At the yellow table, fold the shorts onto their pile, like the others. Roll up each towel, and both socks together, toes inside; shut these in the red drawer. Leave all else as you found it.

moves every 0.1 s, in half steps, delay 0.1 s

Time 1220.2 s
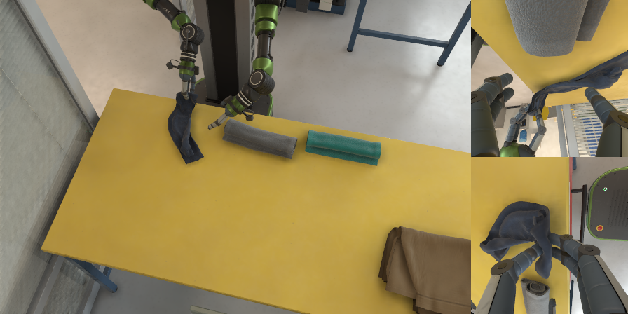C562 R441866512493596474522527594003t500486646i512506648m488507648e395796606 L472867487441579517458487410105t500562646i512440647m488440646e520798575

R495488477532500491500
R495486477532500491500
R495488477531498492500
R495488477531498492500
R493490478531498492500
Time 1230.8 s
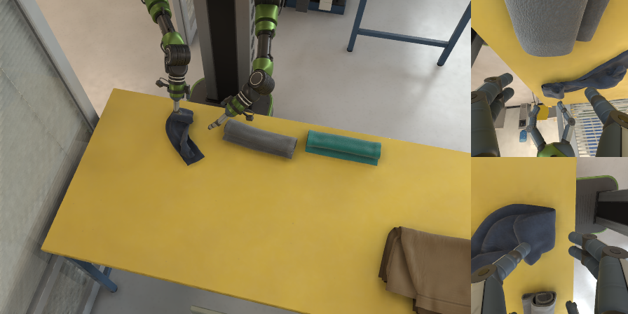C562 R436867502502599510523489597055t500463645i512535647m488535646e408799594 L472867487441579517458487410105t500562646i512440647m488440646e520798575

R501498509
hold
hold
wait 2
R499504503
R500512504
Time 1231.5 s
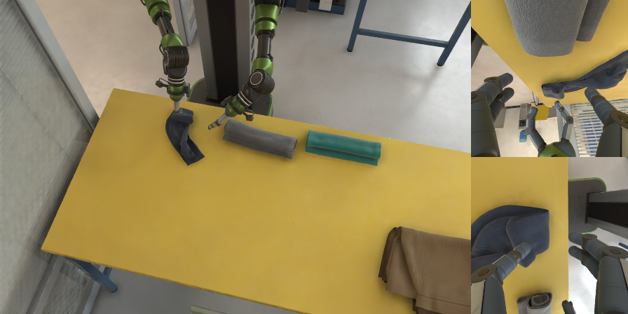C562 R436867504504599517523483596055t500463645i512535647m488535646e409799592 L472867487441579517458487410105t500562646i512440647m488440646e520798575

R499518506
R500520507500498500500
R500520504
R500522504
R500522504
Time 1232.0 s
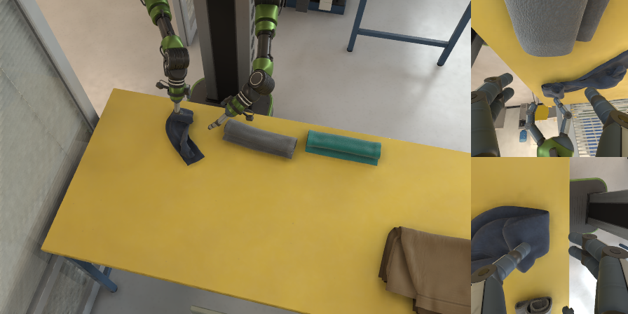C562 R436871504504599517522483596055t500463645i512535647m488535646e409799592 L472867487441579517458487410105t500562646i512440647m488440646e520798575

R500522504
R499520503
R499518503
R501512502
hold
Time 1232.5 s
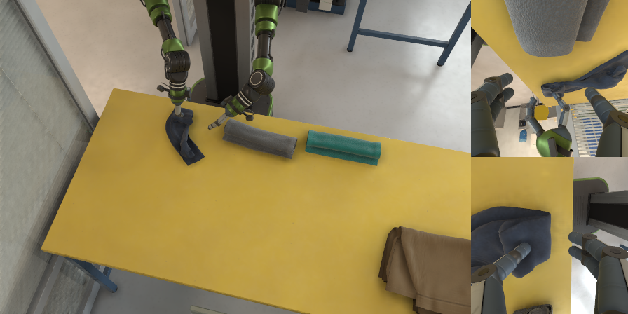C562 R436876505504599517522483596055t500463645i512535647m488535646e409799592 L472867487441579517458487410105t500562646i512440647m488440646e520798575

hold
R499500503
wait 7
R501502502
hold
hold
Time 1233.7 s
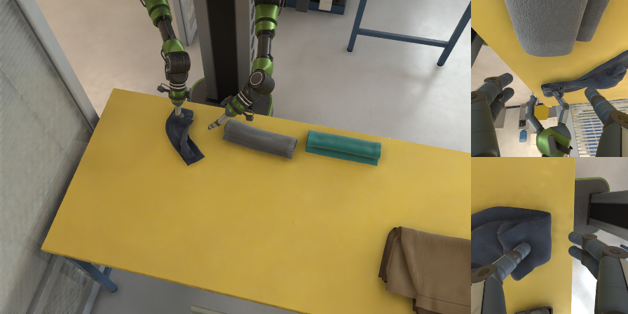C562 R436876505504599517522483596055t500463645i512535647m488535646e409799592 L472867487441579517458487410105t500562646i512440647m488440646e520798575

hold
R500500504
R500500507
R500502512497502499500
R502504515494502502500
R503506519489502502500t500500501
R504506521485500502500
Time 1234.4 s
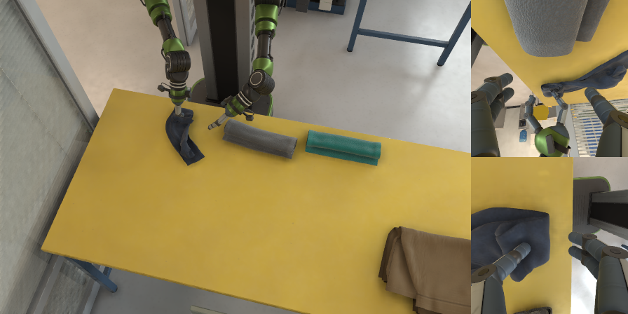C562 R436877506504599515523484596055t500463645i512535647m488535646e409799593 L472867487441579517458487410105t500562646i512440647m488440646e520798575

R503506527482500505500
R504506528479500504500
R502506529477500505500
R503506527475500506500t500501499
R503506524474500507500
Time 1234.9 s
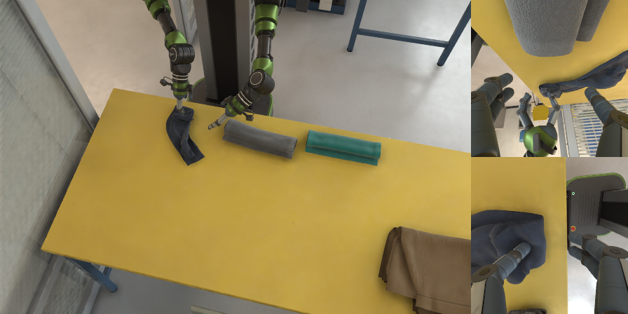C562 R437878511501600500523499597056t500463646i512535647m488535646e403797603 L472867487441579517458487410105t500562646i512440647m488440646e520798575

R503508524474500507500
R502510522474500507500
R502510522471500507500
R501510521469500508500
R501510521469498508500
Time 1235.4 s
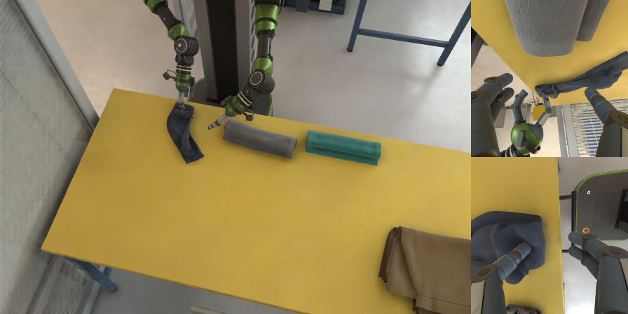C562 R437880515495598481523520595055t500463645i512535647m488535646e396796607 L472867487441579517458487410105t500562646i512440647m488440646e520798575

R503512519469500508500
R502512518469500508500
R504510517467500507500
R502510518468500506500
R502510518469500508500
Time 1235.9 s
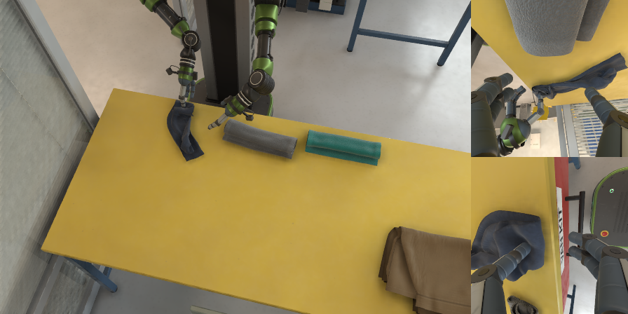C562 R437882518491592461521540589055t500463645i512535647m488535646e391795605 L472867487441579517458487410105t500562646i512440647m488440646e520798575

R502510518471500507500
R504510517471500507500
R502510515471500507500
R502510515472500508500
R501510516472500508500
